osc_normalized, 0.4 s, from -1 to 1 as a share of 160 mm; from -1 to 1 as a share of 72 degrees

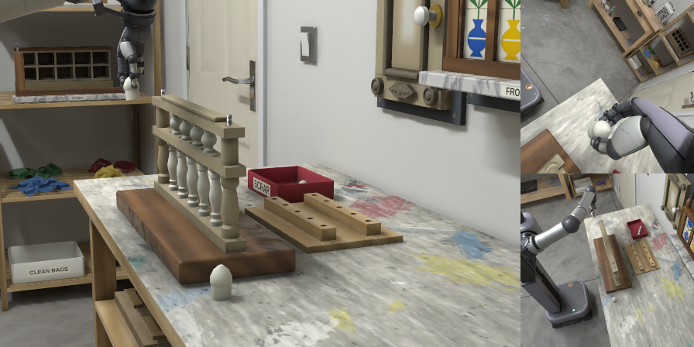R 477 130 225, 2 -31 -95, -6 95 -31, 21, tips 13 22 104, 20 56 105, 5 55 105, -9 36 47. Base. Camera 162 -1399 364, 35 92 -20, 94 -35 0

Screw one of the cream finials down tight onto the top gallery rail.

[0.049, -0.158, 0.217, 0.000, -0.001, 0.468, 0.83, 0.000, 0.000, 0.000, 0.000, 0.000, 0.000, 0.000, 0.000, 0.000, 0.000, 0.000, 0.000, 0.000, 0.000, 0.000]
